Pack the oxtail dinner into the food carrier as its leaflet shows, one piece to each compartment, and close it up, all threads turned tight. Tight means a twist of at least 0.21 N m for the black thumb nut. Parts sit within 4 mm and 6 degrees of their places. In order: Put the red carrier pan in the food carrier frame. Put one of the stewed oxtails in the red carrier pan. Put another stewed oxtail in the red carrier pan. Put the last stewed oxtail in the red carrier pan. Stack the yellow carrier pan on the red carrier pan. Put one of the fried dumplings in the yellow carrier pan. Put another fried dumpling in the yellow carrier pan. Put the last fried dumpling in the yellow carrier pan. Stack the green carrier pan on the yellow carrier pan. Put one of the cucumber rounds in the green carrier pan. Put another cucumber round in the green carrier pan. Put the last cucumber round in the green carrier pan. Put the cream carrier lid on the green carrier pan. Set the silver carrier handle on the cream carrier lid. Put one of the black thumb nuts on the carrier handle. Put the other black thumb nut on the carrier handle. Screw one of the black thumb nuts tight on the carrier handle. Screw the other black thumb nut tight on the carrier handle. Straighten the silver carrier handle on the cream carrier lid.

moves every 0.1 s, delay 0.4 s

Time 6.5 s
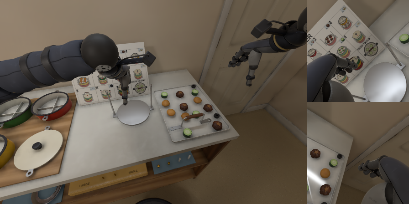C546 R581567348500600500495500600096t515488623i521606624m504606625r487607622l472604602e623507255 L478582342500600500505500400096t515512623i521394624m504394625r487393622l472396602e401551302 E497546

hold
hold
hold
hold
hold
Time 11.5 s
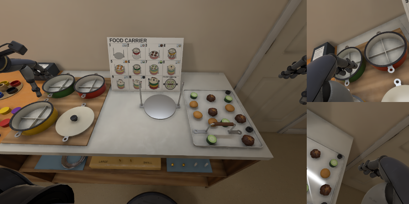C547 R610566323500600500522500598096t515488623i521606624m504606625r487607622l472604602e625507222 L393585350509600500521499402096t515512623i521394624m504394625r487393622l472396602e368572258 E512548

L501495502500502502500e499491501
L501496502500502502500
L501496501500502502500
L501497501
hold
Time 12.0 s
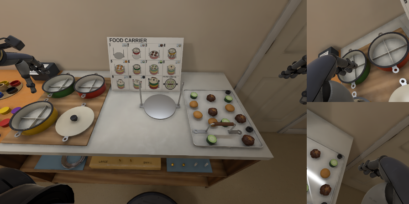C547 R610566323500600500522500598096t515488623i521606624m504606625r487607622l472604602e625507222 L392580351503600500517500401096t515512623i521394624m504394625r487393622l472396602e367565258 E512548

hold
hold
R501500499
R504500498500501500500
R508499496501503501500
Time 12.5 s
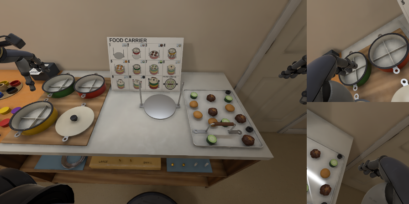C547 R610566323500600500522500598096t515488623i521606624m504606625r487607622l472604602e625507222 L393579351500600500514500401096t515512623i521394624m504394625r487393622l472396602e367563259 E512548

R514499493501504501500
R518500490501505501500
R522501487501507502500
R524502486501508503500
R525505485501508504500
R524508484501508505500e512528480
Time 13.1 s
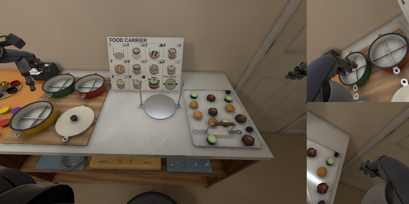C547 R614566321499600501526499597096t515488623i521606624m504606625r487607622l472604602e627509219 L393579351500600500514500401096t515512623i521394624m504394625r487393622l472396602e367563259 E512548

R522511484501508505500e513534482
R518515486501508506500e512536485
R514519489500507506500e511537489
R508521493500505507500e511541495
R501523498499504507500e510541501
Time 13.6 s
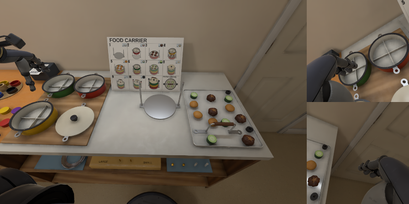C547 R626569313492600505540499592096t515488623i521606624m504606625r487607622l472604602e632519209 L393579351500600500514500401096t515512623i521394624m504394625r487393622l472396602e367563259 E512548

R494523503499502507500e509541508
R487523509499500506500e509541515
R480520515499498505500e507540523
R475517518498496503500e505536529 Le499500500
R470512522498495502500e503532535
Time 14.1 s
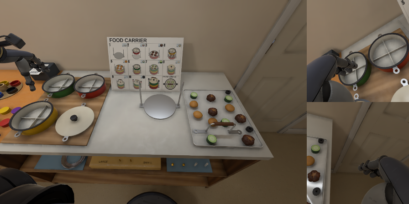C547 R630579309479598506549505587096t515488623i521606624m504606625r487607622l472604602e637540205 L393578351500600500514500401096t515512623i521394624m504394625r487393622l472396602e367563259 E512548

R466506525499494500500e501525538
R464503524499493498500e499516539
R463498524499492496500e497511541
R463495523500492495500e495505542
R465492521500492494500e493499541
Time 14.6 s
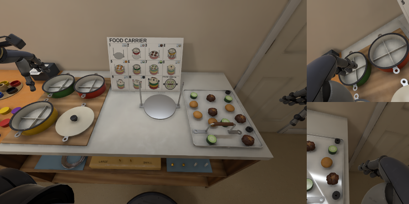C547 R617588319472596502543510590096t515488623i521606624m504606625r487607622l472604602e641561218 L393579351500600500514500401096t515512623i521394624m504394625r487393622l472396602e367563259 E512548

R467490518500493493500e492496538
R469489516501494492500e492491534
R473488513502495492500e492489529
R477488511502495492500e492489525
R480489508501496493500e492490522
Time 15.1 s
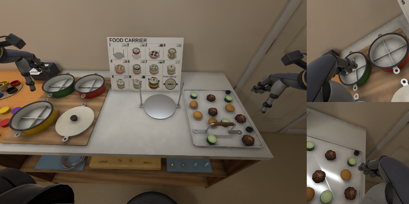C547 R598586331481598498531508595096t515488623i521606624m504606625r487607622l472604602e639566240 L393579351500600500514500401096t515512623i521394624m504394625r487393622l472396602e367563259 E512548

R484491506501497494500e492490519
R488493505501498495500e494491513 Le500499500
R493495503501499496500e497493507 L500499500
R496497502
R499500500
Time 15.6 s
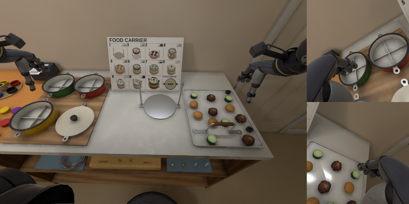C547 R586580337495600499523502597096t515488623i521606624m504606625r487607622l472604602e634560256 L393578351500600500514500401096t515512623i521394624m504394625r487393622l472396602e367563259 E512548

hold
hold
hold
hold
Le501506504
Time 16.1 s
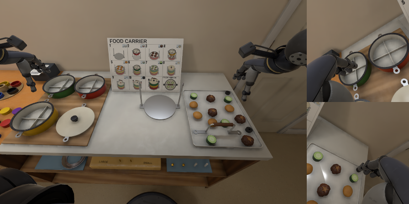C547 R583580339500600500522500598096t515488623i521606624m504606625r487607622l472604602e632558261 L393580351500600500514500401096t515512623i521394624m504394625r487393622l472396602e367563259 E512548

Le501509504
Le502509506
Le502509505
Le502510504
Le503512506
Le503511506
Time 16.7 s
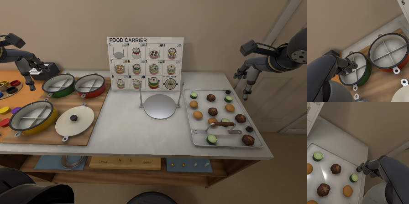C547 R583578339500600500522500598096t515488623i521606624m504606625r487607622l472604602e632558261 L393578351500600500514500401096t515512623i521394624m504394625r487393622l472396602e367564260 E512548

Le503511506
Le504512507
Le505514508
Le506515510
Le506517509
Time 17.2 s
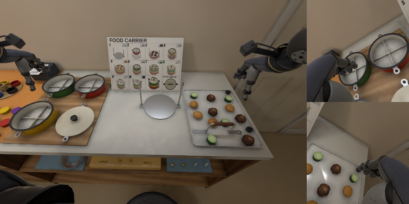C547 R583579339500600500522500598096t515488623i521606624m504606625r487607622l472604602e632558261 L393579351500600500514500401096t515512623i521394624m504394625r487393622l472396602e369570263 E512548

Le508517512
Le508516511
hold
hold
hold
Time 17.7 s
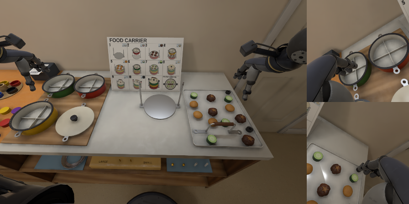C547 R583579339500600500522500598096t515488623i521606624m504606625r487607622l472604602e632558261 L393579351500600500514500401096t515512623i521394624m504394625r487393622l472396602e371578267 E512548

Li500499500
Lt500505498i500494497m500497498r500499500
Lt499512494i500487493m500490494r500494497l500497498
Lt499518489i500481488m500486491r500488492l500493495
Lt501519486i500481487m500480486r500480486l498485488
Lt499512490i500487488m500486489r500486489l498484486
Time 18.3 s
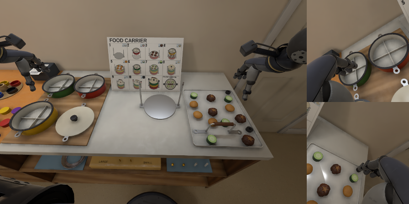C547 R583579339500600500522500598096t515488623i521606624m504606625r487607622l472604602e632558261 L393579351500600500514500401096t515512623i521394624m504394625r487393622l472396602e373582270 E512548

Lt500506494m500491493
Lt500502497r500495495
Ll499496495
hold
Ri499500500m500490500r500497501
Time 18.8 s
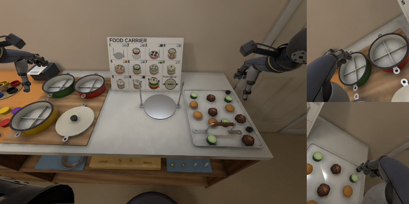C547 R583579339500600500522500598096t515488623i521606624m504606625r487607622l472604602e632558261 L393579351500600500514500401096t514535608i521372609m504372610r487374608l470380589e373582270 E512548

Ri497500500m500466493r500476499l501488505
Ri495500500m501445471r501442481l505457504
Ri495500500m502452457r502441455l507438480
Rm502475462r503464451l505452456
Rm501493481l503480459
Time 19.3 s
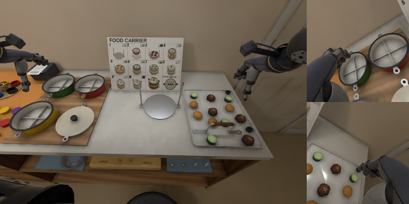C547 R583579339500600500522500598096t515488623i520606624m504599625r487604622l472604603e632558261 L393579351500600500514500401096t515536606i521370607m504370609r487369604l469375584e373582270 E512548

Rm500498493
Rm500500495l500501492
Rm500500496r500500498
Rr500501496
Rl500500499
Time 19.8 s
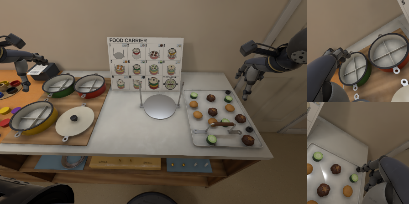C547 R583579339500600500522500598072t515488623i515605624m506544579r490540571l479538565e632558261 L393579351500600500514500401096t515536606i521370607m504370609r487369604l469375584e373582270 E512548

Rr500500498
R500500500500499500500t500503501i500492502r500500499 L500501501t500497503i500504503m500504503r500503503l501503504
R502503497501495499500t500511502i500483502 L503506508500498500500t500490509i500513510m500512510r500511510l503510511
R505508493501490497500t500511501i500484501 L506513516500494500500t500489510m500512510r500511510l502511511
R508511491502487496500t500512500i500489500 L510520525500491500500t500490507i500512509m500513509r500512509l501511510
R508511490502485496500t500510500i500497500 L512524531500489500500t500493504i500511507m500509505r500512507l500505504e499482513
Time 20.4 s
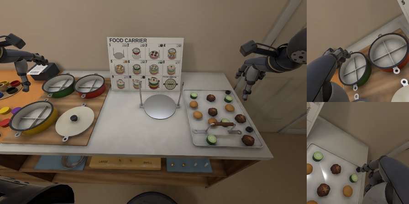C547 R583579339500600500522500598072t515488623i515605624m506544574r490540567l478539560e632558261 L393579351500600500514500401096t515536606i521370607m504370609r487369604l469375584e373582270 E512548

R508512490502484496500t500511500i500495500 L511527534500487500500t500495502i500505503m500506503r500506504l500505503e507498523
R509513490502484496500t500502500i500497500 L511529536501486500500t500496502i500505502m500504502r500505503l500504503e517515532
R509514489502484496500t500501500i500498500 L514531538501486500500t500495503i500502501m500503502e524524536
R509514489502483496500i500499500 L515531539501486500500t500498501i500501500m500500501
R510514488502482496500t500507500i500494500m500500499r500500499l501500499 L516531539501486500500i500504502m500502501
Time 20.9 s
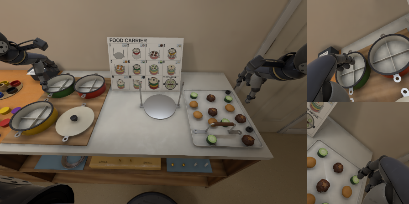C547 R586583335505600503503497600047t515503625i515586626m506544574r490540566l478539560e635560253 L396587361500600499526499403096t515523617i521387620m504386621r487385617l472389598e373576273 E512548

R510514488502482496500t500502500i500499500m501500500r499500500l501500500 L516531539501486501500t500500501i500500501m500501500
R509514488502483496500t500499500i500499500m501500500r499500500 L515530538500486501500t500497501i500499499
R509514488502483496500t499500500i500502500m500500501r500500501 L514530537500487500500t500490503i500502500m500502500
R510514488502482496500t500501500m499500500 L512525531501489500500t500498500i500501499m500499500
R510514488502482496500 L509517522501492500500
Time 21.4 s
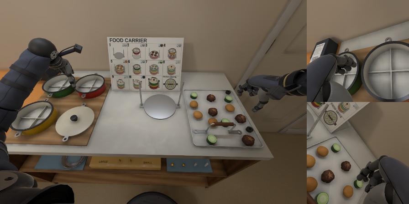C547 R591590330511599509471494596039t515509625i515582626m506544574r490540566l479539560e639561239 L403603381500600499550499414096t515518620i521392622m504390624r487390620l472393600e386586292 E512548

R510513488503483496500 L505509512501495500500t500504499i500496498m500499500
R510514488503483495500 L502504504
R509514488502482495500 Li500496498
R509514488502482496500 L500500500
R509515489502482496500
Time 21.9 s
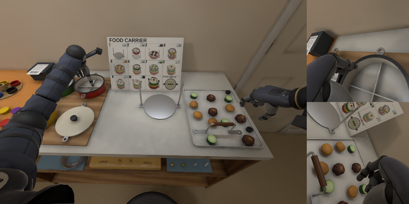C547 R596598323515597517441495581037t515511625i515582626m506544574r490540567l479539560e641561226 L409617399500600499568499426096t515514621i521396625m504391624r487390620l472393601e403592306 E512548

R509516490502482495500
R510521488501486496500
R512530486501492498500
R511532488
R507526492500499500500
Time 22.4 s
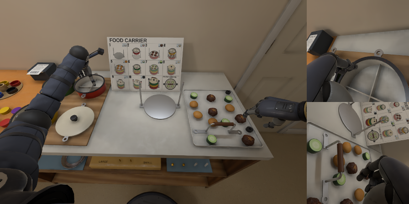C547 R601605318516595527418497557037t515511625i515582626m506544574r490540567l479539560e641559218 L410618400500600500569500428096t515515621i520396625m504391624r487390620l472393601e404592307 E512548

R503516497
R500507499
hold
hold
hold
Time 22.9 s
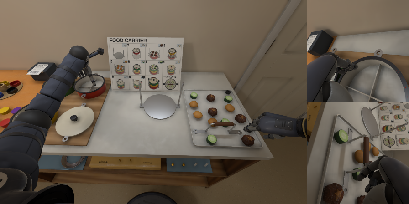C547 R606619312515594531410500545037t515511625i515582626m506544574r490540567l479539560e640558214 L410618400500600500569500428096t515516621i520396625m504391624r487390620l472393601e404592308 E512548

hold
L500507500
L499515500
L499521500
L500522500
L500519500
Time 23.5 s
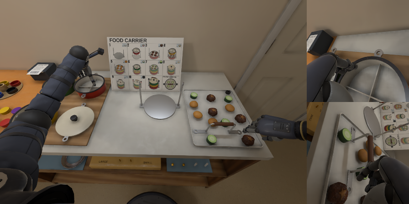C547 R606621312515594531410500545037t515511625i515582626m506544574r490540567l479539560e640559214 L410618400500600500569500428096t515516621i520396625m504391624r487390620l472393601e404592307 E512548

L500513500
L500507499
R500500500
hold
hold
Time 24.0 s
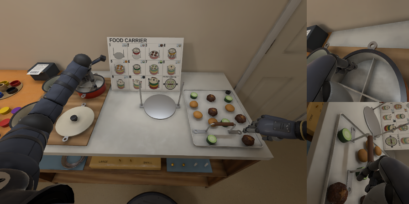C547 R606621312515594531410500545037t515511625i515582626m506544574r490540567l479539560e640559214 L410628400500600500569500428096t515516621i520396625m504391624r487390620l472393601e405596305 E512548

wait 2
Lt500506496i501486493m500492495r500492495l501494496
Lt500513493i501481488m500488492r500484489l499486487
Lt500519487i500477484m500485489r500481486l497483484
Lt499514489m500488490l497486485
Lt498516486i500492492m500488491r500489491l498493492
Lt500521483i500493494m499485490r500489492
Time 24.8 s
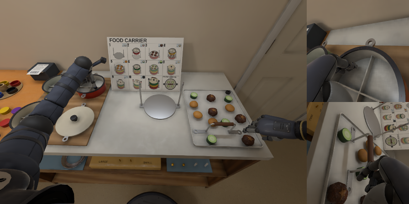C547 R606621312515594531410500545037t515511625i515582626m506544574r490540567l479539560e640559214 L410629400500600500569500428096t515517620i521393624m504389622r487388619l472392600e405596305 E512548

L501498500t503525479i500492493m499483489r499489492
Lt505528477i500491494m499482489r499489492
Lt506532474i500491494m499482488r499488491
Lt506535470i500491493m499481487r499488491
Lt507538467i500491493m498480487r499487490
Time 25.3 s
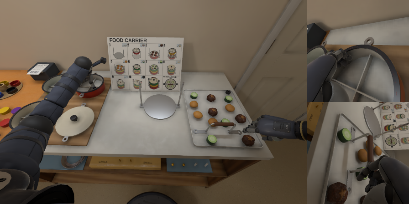C547 R606621312515594531410500545037t515511625i515582626m506544574r490540567l479539560e640559214 L410630400500600500569500428096t511518618i521375610m505380613r488376608l469375584e405596305 E512548

Lt508540463i500490493m498479486r499486490
L501499499t509541461i500490492m498478485r499486489
L502499498t510541461i500489492m498477484r499485489
L503499497t511541461m497476483r498484488
L503498496t512541461i500488491m497475482r498483487
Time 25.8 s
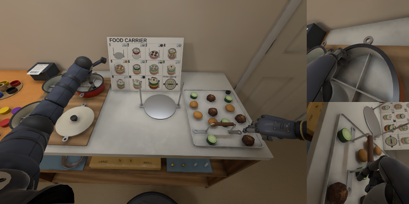C547 R606621312515594531410500545037t515511625i515582626m506544574r490540567l479539560e640559214 L410630400500600500569500428096t512516618i521374609m505377611r488374607l469375583e405596305 E512548

L503499496t513542460m497474481r498483487
L502499496t514542460m497474481r498483486
L502499497t514543460i501489491m497474480r498483486
Lt514543460i501489491m497474479r498482485
L501499499
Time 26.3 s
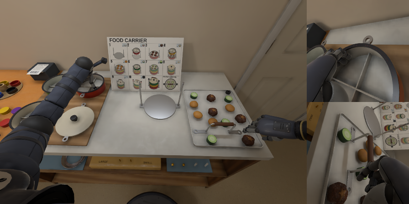C547 R606621312515594531410500545037t515511625i515582626m506544574r490540567l479539560e640559214 L411630399500600500569500428096t512515619i521372608m505375611r488373607l469375583e405597304 E512548

L501499500m497474478r498482484
Lt512544459m496474478r497481484
Li500490492
Lm496474478r497481483
L500493500
L500480500m495475478
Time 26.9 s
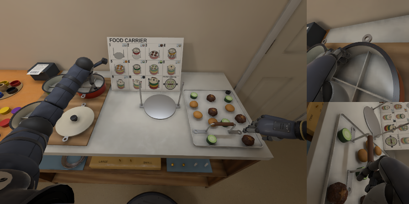C547 R606621312515594531410500545037t515511625i515582626m506544574r490540567l479539560e640559214 L412629398500600500569499428096t515513620i521370607m505372610r488372606l469375583e405597304 E512548

L500464500r496481483
L500452499m495476478r496481482e496481510
L501446499500502501500
L502447499500505501500i501492493
L512458496500509500500m496477479r497481482
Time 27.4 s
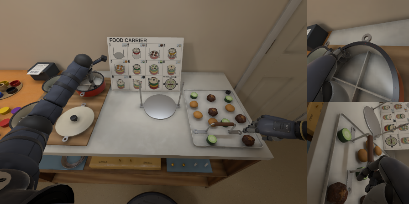C547 R606621311515594531410500545037t515511625i515582626m506544574r490540567l479539560e641559214 L412624398500600500569499428096t515511621i521369606m505371610r488371605l469375583e405596304 E512548

L526472490499514500500i501493494
L537483486499518500500
L541487485499519500500i501493495r497481481
L541489485499518500500i502494495
L541489486499518500500t512546458
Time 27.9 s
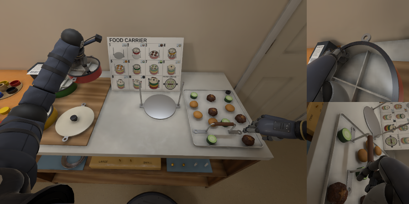C547 R606621312515594531410500545037t515511625i515582626m506544574r490540567l479539560e640559214 L416599396500600500561500421096t515511621i521369606m504370609r488370605l469375583e403587309 E512548

L541490485499519501500i502494496m495478480e506498505
L541489485499519500500i502495496r496481482
L541489485499518500500
L541489485499518500500i502495496
L541489485499518500500i502496497r496480481
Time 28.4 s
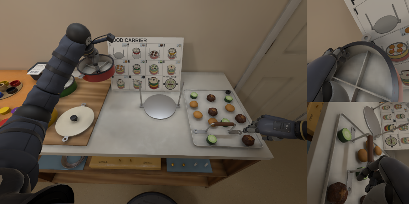C547 R606621312515594531410500545037t515511625i515582626m506544574r490540567l479539560e640559214 L437593388499600498531499405096t514511621i521368606m504370609r488370604l469375583e405588310 E512548

L542489486499518500500
L541489486499518500500t512546458i503496497m495478480
L541489485499519500500i503497498
L541490485499519500500e512491510
L541489485500518500500e510486510
